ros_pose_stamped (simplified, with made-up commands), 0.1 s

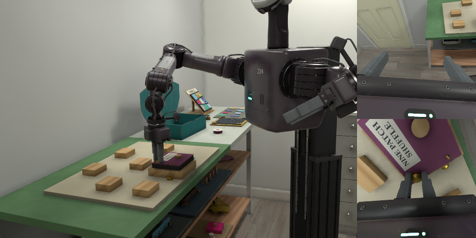R 469 -127 79, 0 0 -100, -34 94 0, 19. L 318 501 332, 76 -42 -49, -58 -78 -23, 110. Base. Camera 738 1137 491, -26 -94 -20, -96 28 -5
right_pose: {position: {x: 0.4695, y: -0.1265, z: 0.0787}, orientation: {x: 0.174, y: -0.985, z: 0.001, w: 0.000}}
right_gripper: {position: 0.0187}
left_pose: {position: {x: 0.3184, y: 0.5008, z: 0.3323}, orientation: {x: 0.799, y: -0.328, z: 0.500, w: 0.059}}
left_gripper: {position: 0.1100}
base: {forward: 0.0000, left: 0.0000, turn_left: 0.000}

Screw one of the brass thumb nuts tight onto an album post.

right_pose: {position: {x: 0.4699, y: -0.1266, z: 0.0782}, orientation: {x: 0.100, y: -0.995, z: -0.002, w: -0.002}}
right_gripper: {position: 0.0003}
left_pose: {position: {x: 0.3188, y: 0.5006, z: 0.3323}, orientation: {x: 0.799, y: -0.329, z: 0.500, w: 0.058}}
base: {forward: -0.0003, left: 0.0000, turn_left: 0.001}
